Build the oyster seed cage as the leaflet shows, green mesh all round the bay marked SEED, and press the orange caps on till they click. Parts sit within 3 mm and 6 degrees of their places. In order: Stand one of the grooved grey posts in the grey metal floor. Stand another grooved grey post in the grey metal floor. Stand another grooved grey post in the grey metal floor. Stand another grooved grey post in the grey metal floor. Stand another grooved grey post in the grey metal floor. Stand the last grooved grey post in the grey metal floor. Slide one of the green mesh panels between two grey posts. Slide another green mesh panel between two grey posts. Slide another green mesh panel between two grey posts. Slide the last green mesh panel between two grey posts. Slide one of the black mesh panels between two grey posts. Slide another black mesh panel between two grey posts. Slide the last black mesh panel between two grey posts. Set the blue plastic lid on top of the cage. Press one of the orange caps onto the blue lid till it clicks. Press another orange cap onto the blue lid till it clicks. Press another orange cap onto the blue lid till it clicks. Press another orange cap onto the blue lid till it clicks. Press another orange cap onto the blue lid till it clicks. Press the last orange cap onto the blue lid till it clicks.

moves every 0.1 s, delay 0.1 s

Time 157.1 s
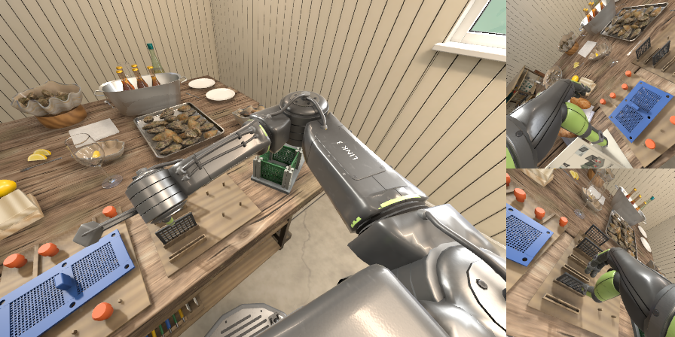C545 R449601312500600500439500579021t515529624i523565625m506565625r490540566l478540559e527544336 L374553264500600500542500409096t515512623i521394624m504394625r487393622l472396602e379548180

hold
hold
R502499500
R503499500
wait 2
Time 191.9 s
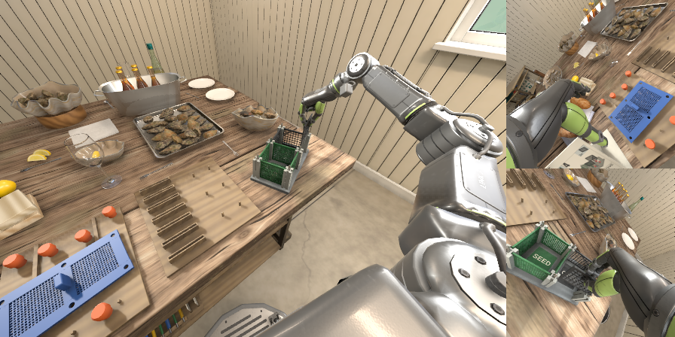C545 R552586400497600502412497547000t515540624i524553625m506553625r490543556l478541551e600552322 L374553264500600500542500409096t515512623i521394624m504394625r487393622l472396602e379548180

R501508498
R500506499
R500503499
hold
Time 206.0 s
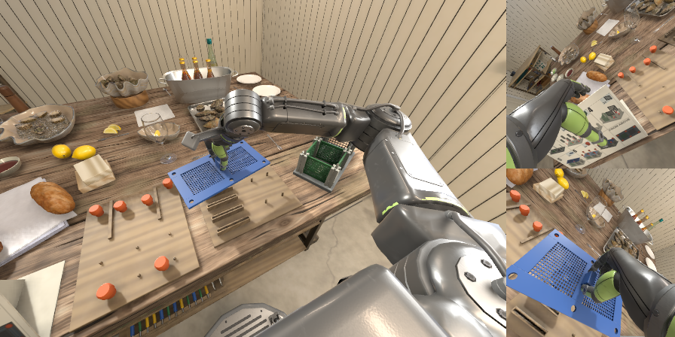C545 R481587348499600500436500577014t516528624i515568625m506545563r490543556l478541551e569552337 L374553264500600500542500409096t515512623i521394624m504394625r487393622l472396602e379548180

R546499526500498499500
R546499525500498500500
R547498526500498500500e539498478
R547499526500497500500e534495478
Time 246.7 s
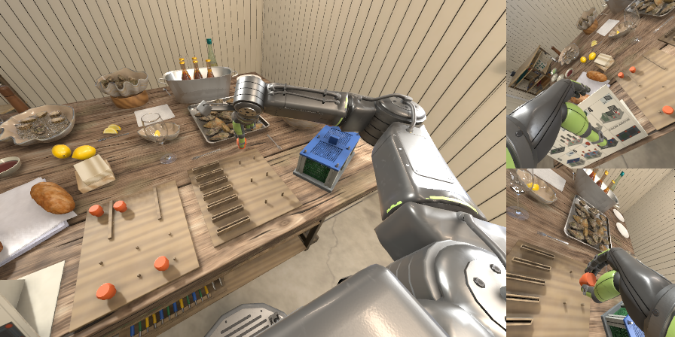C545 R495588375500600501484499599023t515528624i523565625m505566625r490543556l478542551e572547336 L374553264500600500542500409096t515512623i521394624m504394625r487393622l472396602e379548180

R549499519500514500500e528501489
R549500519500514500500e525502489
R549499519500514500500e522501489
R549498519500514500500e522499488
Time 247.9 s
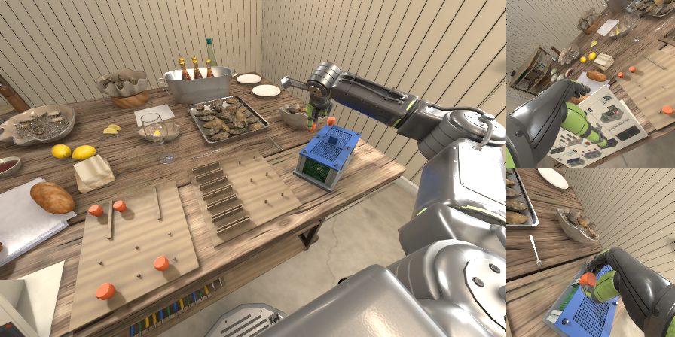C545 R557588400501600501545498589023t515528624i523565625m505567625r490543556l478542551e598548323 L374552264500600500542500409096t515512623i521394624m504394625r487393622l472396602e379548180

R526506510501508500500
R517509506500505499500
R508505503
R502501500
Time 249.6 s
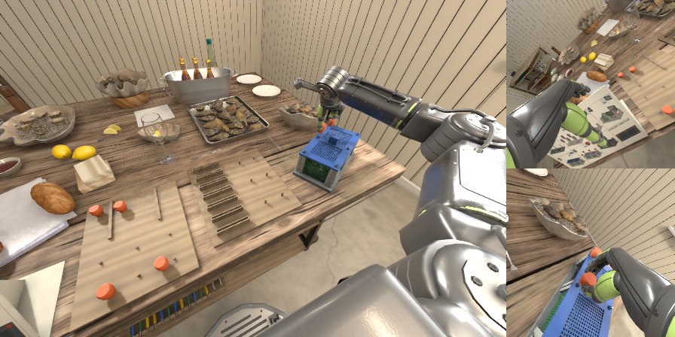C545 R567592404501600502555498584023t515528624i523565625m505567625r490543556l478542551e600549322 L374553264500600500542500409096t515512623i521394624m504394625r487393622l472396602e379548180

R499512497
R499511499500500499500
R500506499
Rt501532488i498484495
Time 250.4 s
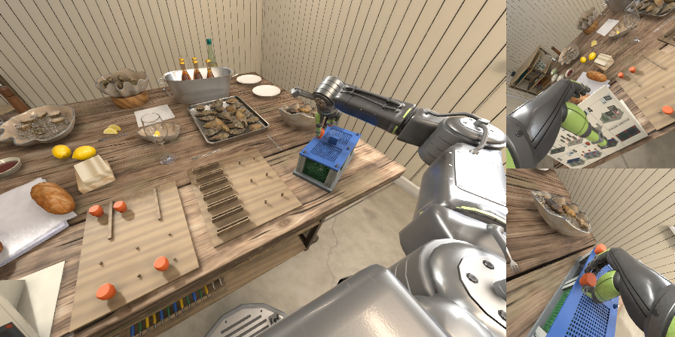C545 R567598404503600501555497584023t513528624i523565625m505567625r490543556l478542551e600551322 L374553264500600500542500409096t515512623i521394624m504394625r487393622l472396602e379548180

R500510499t505539482i497481492m500479490
R500514499
R501518499
R501518499t507539481i498482493m499479491
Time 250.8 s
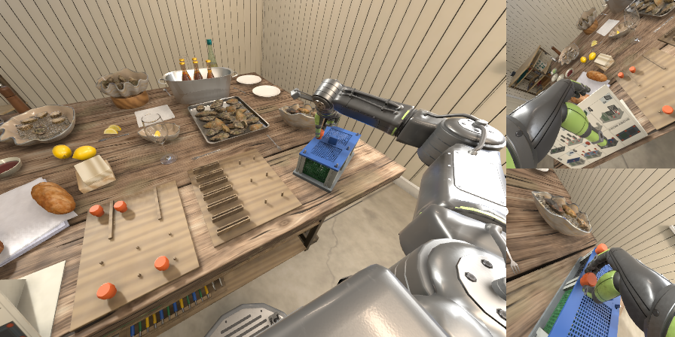C545 R567599404503600503555496584023t512528624i523564625m506567625r490543556l478542551e600551323 L374553264500600500542500409096t515512623i521394624m504394625r487393622l472396602e379548181

hold
hold
R501507500
R501499500t505530488i497486495m500484494
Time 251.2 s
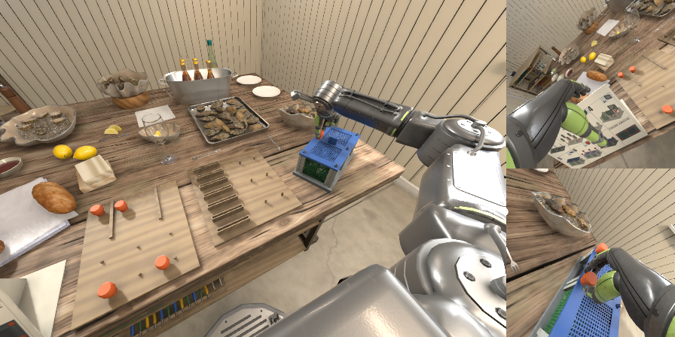C544 R567599405503600503555496584022t513529623i524565625m506568625r490543556l478542551e600552323 L374553264500600500542500409096t515512623i521394624m504394625r487393622l472396602e379548181

R501497500t501511498i499495499m500494499
R500496499t500499500i500501500m500501500
R500495499t500497500i500503500m500503500
R500493499t500496499i500505500m500505499
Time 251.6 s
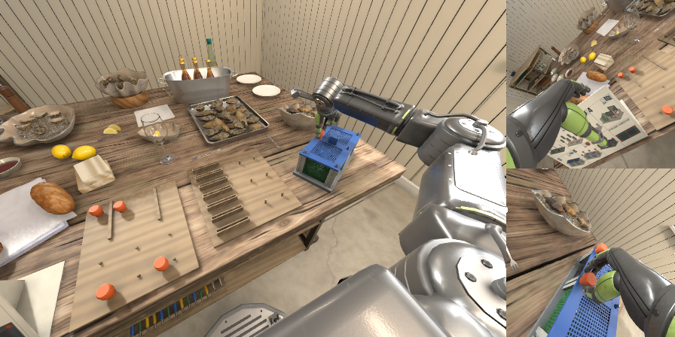C545 R567598403503600501555498584026t513527624i525567625m506570625r490543556l478542551e600551322 L374553264500600500542500409096t515512623i521394624m504394625r487393622l472396602e379548180

R500486499t501493500i500507500m500506500r500498503l500500503
R500481499i500505500m500504500r500499503l500499503e500491500 Le500500500
R496478496500498500500t502497501m500500501r500498506l501498506
R489479491500497500500m500498500r500499503l501498505
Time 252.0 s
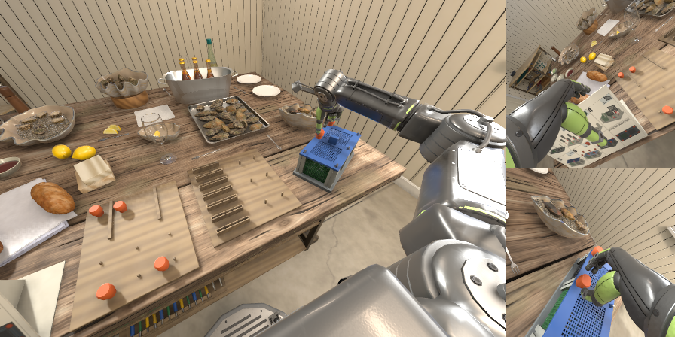C545 R567592403503600501554497584039t514520624i524573625m506575625r490542559l478541554e600549322 L374553264500600500542500409096t515512623i521394624m504394625r487393622l472396602e379548180

R478487483499494500500r500497504l500500503
R468495476500491500500r500498503l500500502
R461499471500490500500r500499503l500500502
R458500469499489500500
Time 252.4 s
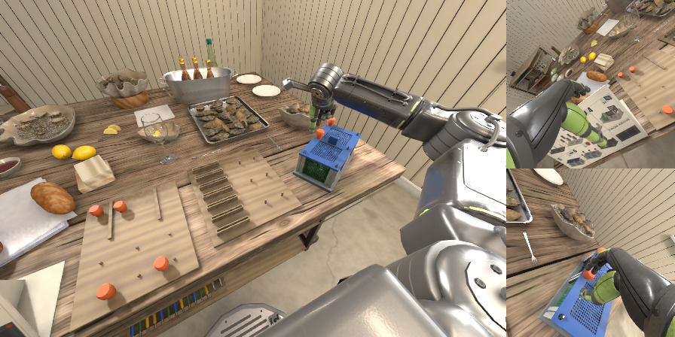C545 R555588395503600502545497589038t515521624i524573625m506573625r490539564l478540558e600548322 L374553264500600500542500409096t515512623i521394624m504394625r487393622l472396602e379548180

R457499468499488501500r500501502
R457499468499488501500e493495505
R457500468499488500500
R457499468500488500500
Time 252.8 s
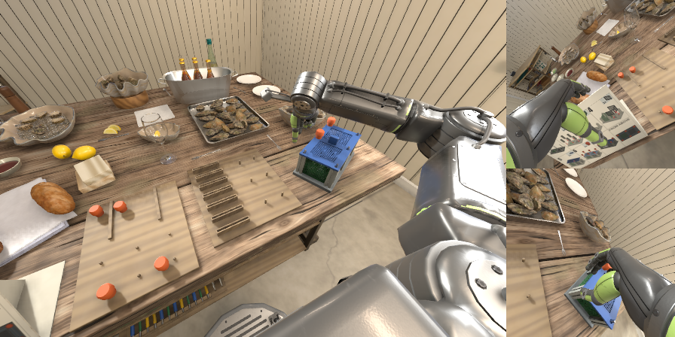C545 R536588381502600501528498596038t515521624i524573625m506573625r490540566l478539559e598547323 L374553264500600500542500409096t515512623i521394624m504394625r487393622l472396602e379548180

R457499468500488501500
R457500468499488501500
R457500468499488500500
R457499468499488500500e474495514
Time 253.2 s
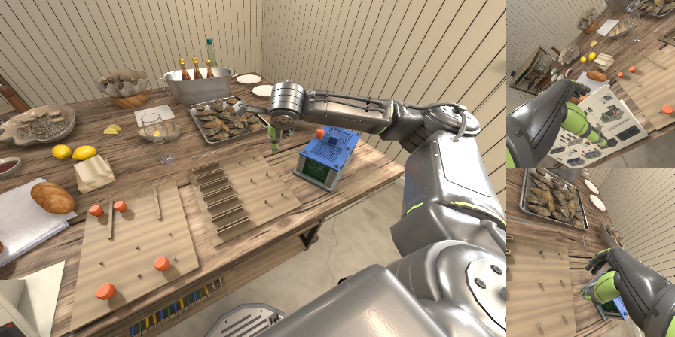C545 R517588367502600501510499599038t515521624i524573625m506573625r490540566l478539559e591547328 L374553264500600500542500409096t515512623i521394624m504394625r487393622l472396602e379548180

R458499468499488500500
R458499468500488501500
R458500467500488501500
R459500466499488500500t500499500e462495511
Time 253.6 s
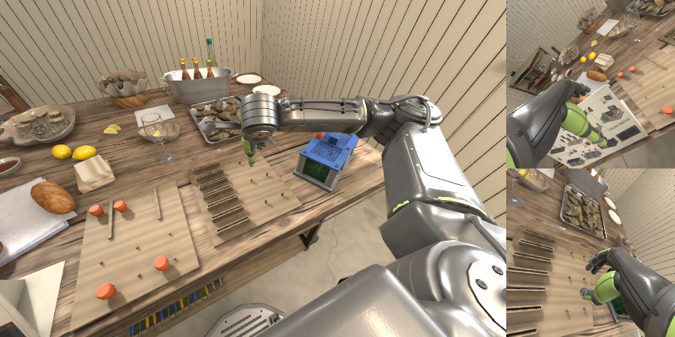C545 R498588353501600501492499600038t515521624i524573625m506573625r490540566l478539559e578546334 L374553264500600500542500409096t515512623i521394624m504394625r487393622l472396602e379548180

R460500465499488500500
R461499464500488501500i499501500m500501500
R462499463500488501500
R463499462500488501500t500499500m500502500
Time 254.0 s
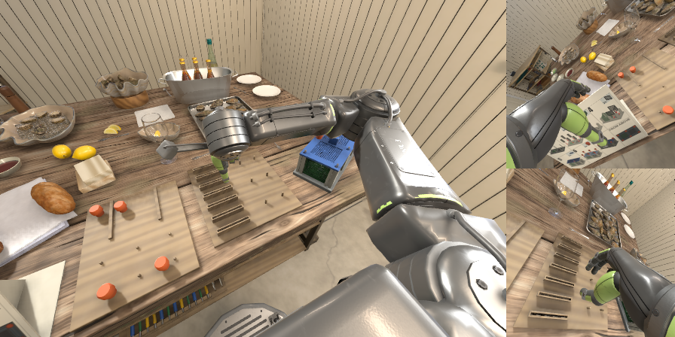C545 R480588337501600501474499596039t515520624i524574625m506574625r490540566l478539559e561545339 L374553264500600500542500409096t515512623i521394624m504394625r487393622l472396602e379548180

R464499461499488500500e457496500
R465499460499488500500t500498500i500502500m500502500e456495497
R467499460500488501500e458497495
R468500459500488501500t500498500i500502500m500502500e459498493
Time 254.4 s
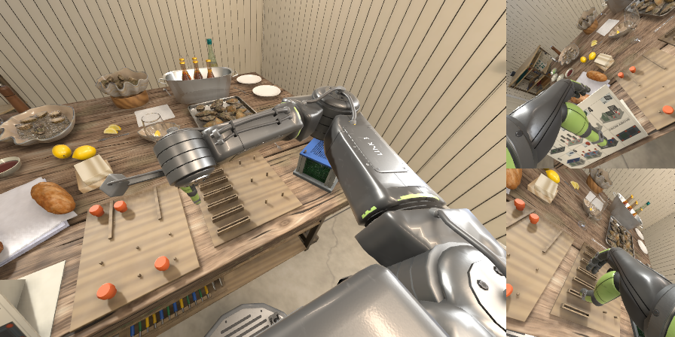C545 R464588320501600501457500590042t514519624i523575625m506576625r490540566l478539559e541543339 L374553264500600500542500409096t515512623i521394624m504394625r487393622l472396602e379548180

R469501458499488500500e458499490
R470503460499488500500t501498500i500502500e459501487
R472510464500489501500e464505487
R477518469500491501500m500501500
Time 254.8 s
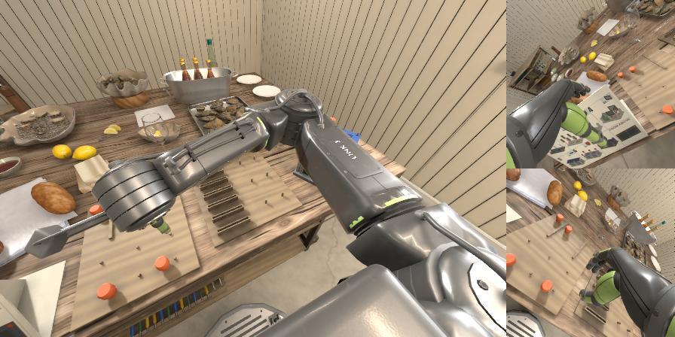C545 R450589302501600500441500581045t515517624i523577625m506577625r490540566l478539559e523543334 L374553264500600500542500409096t515512623i521394624m504394625r487393622l472396602e379548180

R483524476500493501500t500499500
R489529484500495501500
R494531491
R498531495499499500500
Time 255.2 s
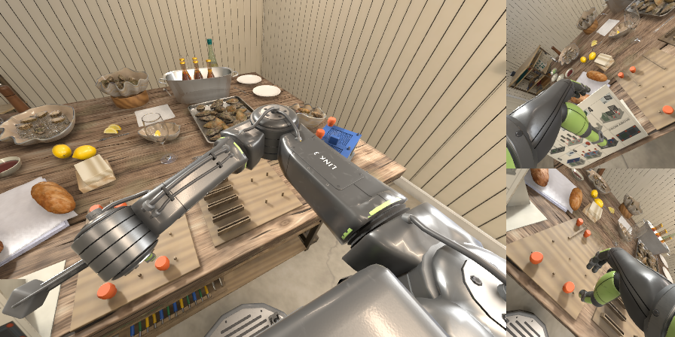C545 R443601293500600501434500575047t515516624i523578625m506578625r490540566l478539559e513549330 L374553264500600500542500409096t515512623i521394624m504394625r487393622l472396602e379548181

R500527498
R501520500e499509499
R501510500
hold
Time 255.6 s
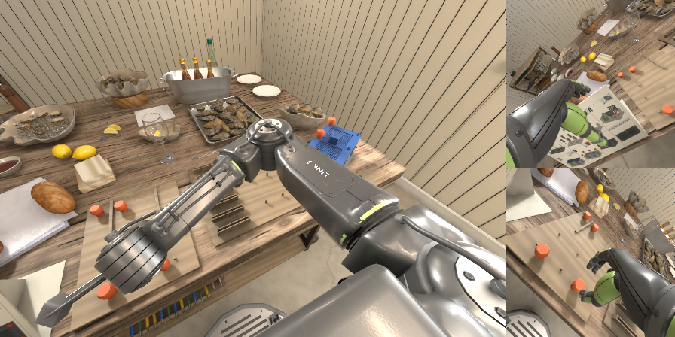C545 R443612292500600500433500574047t515516624i523578625m506578625r490540566l478539559e511555329 L374553264500600500542500409096t515512623i521394624m504394625r487393622l472396602e379548181

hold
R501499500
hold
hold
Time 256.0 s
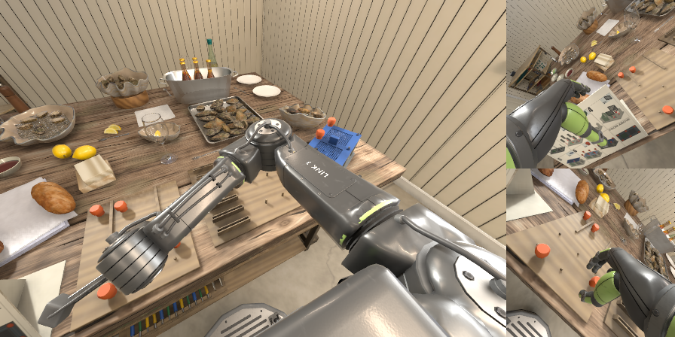C545 R442612292500600500433500575047t515516624i523578625m506578625r490540566l478539559e511556329 L374553264500600500542500409096t515512623i521394624m504394625r487393622l472396602e379548181

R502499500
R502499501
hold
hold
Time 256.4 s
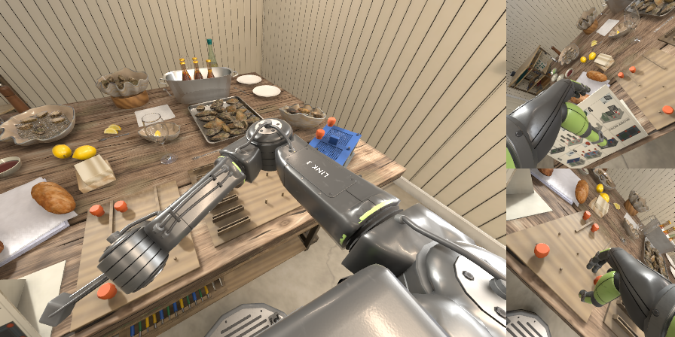C545 R443612292500600500433500575047t515516624i523578625m506578625r490540566l478539559e512556329 L374553264500600500542500409096t515512623i521394624m504394625r487393622l472396602e379548181

hold
R503499506
R506499513
R508498520
R509497525
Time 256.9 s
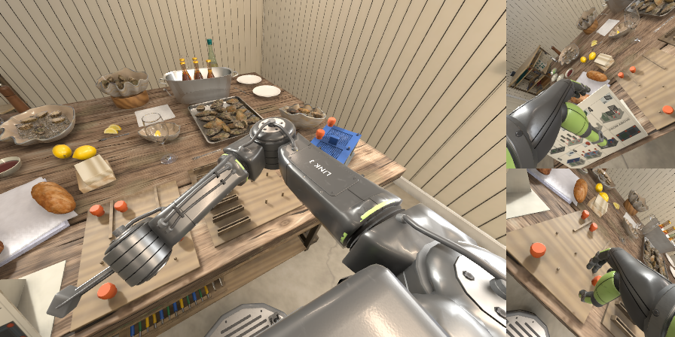C545 R444612295500600500433500575047t515516624i523578625m506578625r490540566l478539559e514556331 L374553264500600500542500409096t515512623i521394624m504394625r487393622l472396602e379548181

R509497527
R509498526
R507498522501500500500
R505498516
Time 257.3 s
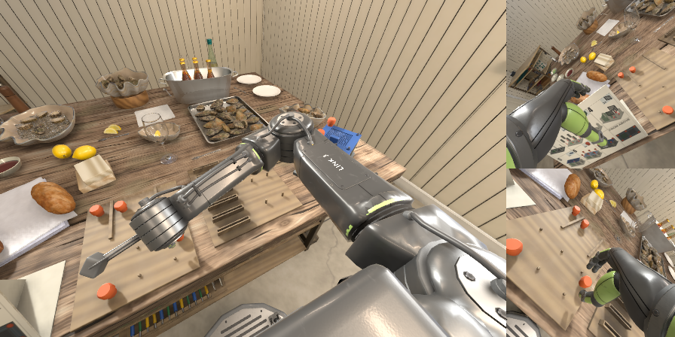C545 R447611306500600499433501575047t515516624i523578625m506578625r490540566l478539559e524555335 L374553264500600500542500409096t515512623i521394624m504394625r487393622l472396602e379548180

R503499509e505494502
R502499502e500496500
hold
hold
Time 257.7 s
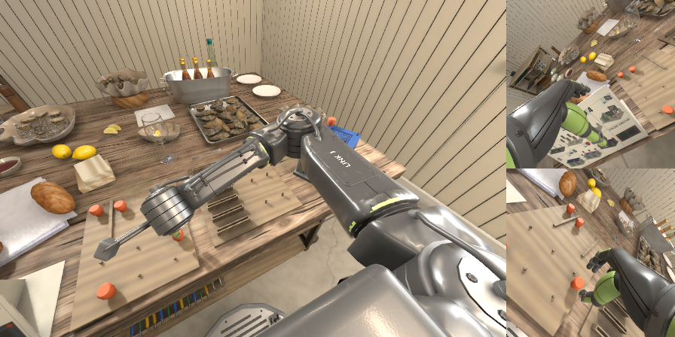C545 R448611311500600500433500574047t515516624i523578625m506578625r490540566l478539559e527553336 L374553264500600500542500409096t515512623i521394624m504394625r487393622l472396602e379548180

hold
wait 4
R501506500
R501514501
R500520501
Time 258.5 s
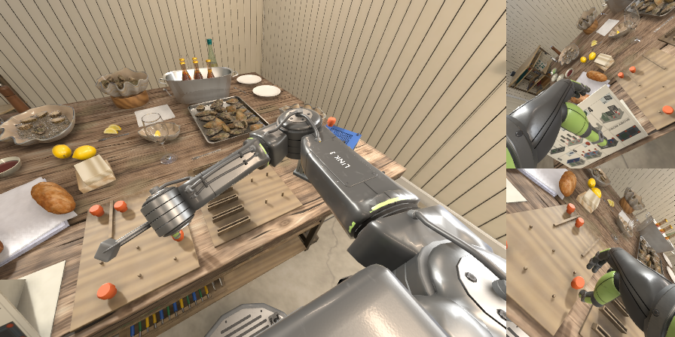C545 R448612310500600500433500574047t515516624i523578625m506578625r490540566l478539559e527554336 L374553264500600500542500409096t515512623i521394624m504394625r487393622l472396602e379548181

R500523501t500505500i500496501m500495500
R501521501
R501516500t500505500i500496500m500495500
R501508499t500504500i500494500m500495500
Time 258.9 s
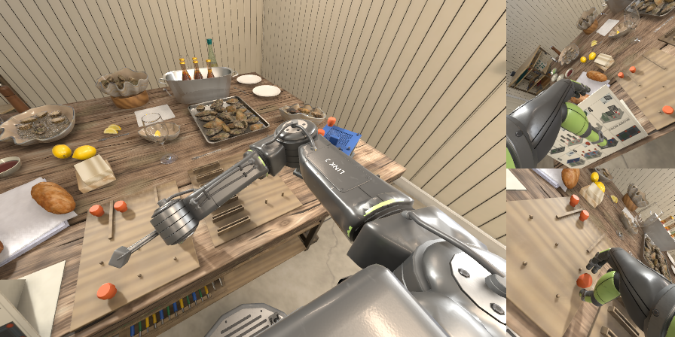C545 R448622311500600500433500575041t515519624i523575626m506575625r490540566l478539559e527560335 L374553264500600500542500409096t515512623i521394624m504394625r487393622l472396602e379548180

Rt500504500i500494500m500495500
Rt500504500m500495500
Rt500504500i500494500m500495500
Rt500504500i500494500m500495500
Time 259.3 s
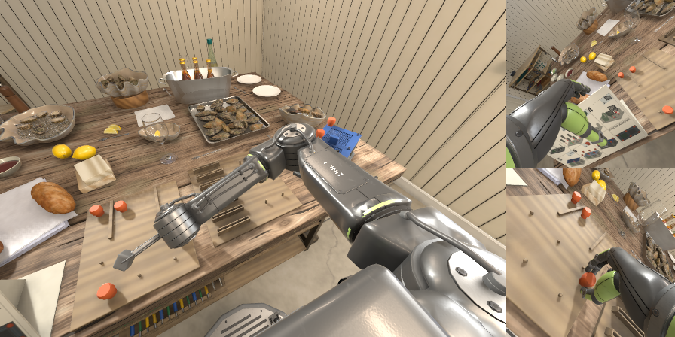C545 R448624311500600500433500575030t515523624i523569626m506569625r490540566l478539559e527562335 L374553264500600500542500409096t515512623i521394624m504394625r487393622l472396602e379548180

Rt499500500i500494500m500499500
Rt500507499i500497499m500497499
R501499500t502520494i499492497m500492496r500500498l501500498
R501498500t503527491i498490496m500489495r500500497
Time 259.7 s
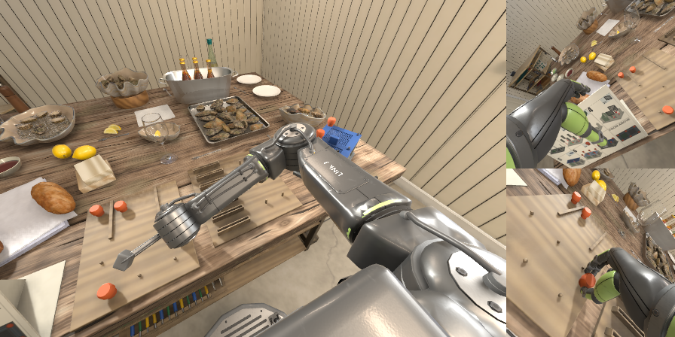C545 R448624311500600500433500575027t515523625i524565626m506566626r490540566l478539559e527562335 L374553264500600500542500409096t515512623i521394624m504394625r487393622l472396602e379548180

R501490500t503524492i498489496l501500497e499492501
R501480500t502524493i498487496m499488496r500500497e500486502
R501470499t502523493r500500497l501500498e500482502
R501462499l500500498e500476502
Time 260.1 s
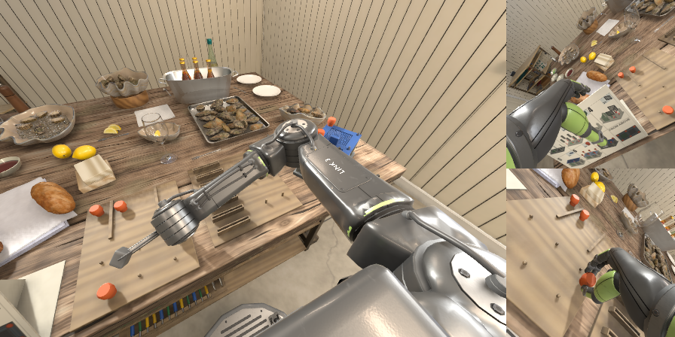C545 R448620311500600500433500575024t515527624i524565625m506566625r490540563l479540557e527559336 L374553264500600500542500409096t515512623i521394624m504394625r487393622l472396602e379548180

R502453500r500500497l500500498
R502448500
R505452502500501500500r500501497l500501498
R509460506500503500500t502525492i498487496m500487495l500501498
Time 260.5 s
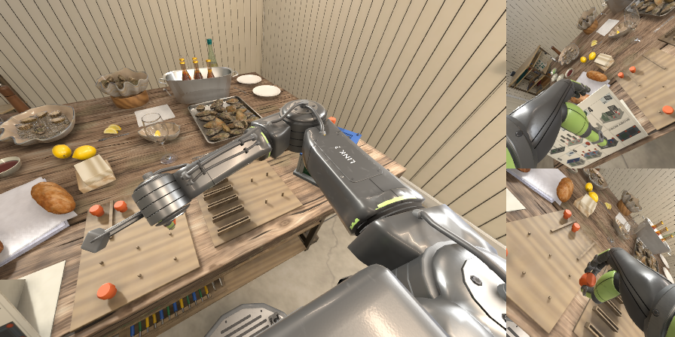C545 R448601311500600500433500574024t515526624i524565625m505566625r490540560l479540554e528547336 L374553264500600500542500409096t515512623i521394624m504394625r487393622l472396602e379548180

R518473514500506500500r500501498l500501498e517484503
R527485522500509500500r500501498l500501498e527488505
R535493529500512500500
R540497533500515500500
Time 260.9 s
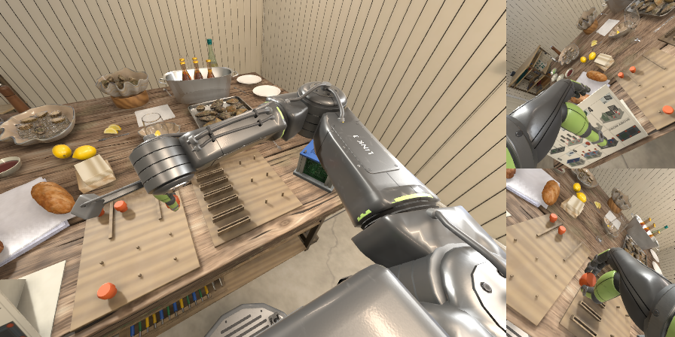C545 R455588317500600501440499580024t515527624i524565625m505566625r490541557l478541552e536540338 L374553264500600500542500409096t515512623i521394624m504394625r487393622l472396602e379548181

R542499535500515500500r499502499
R543500535500515500500
R543499534500515500500e541500498
R543499533500515500500e538499495
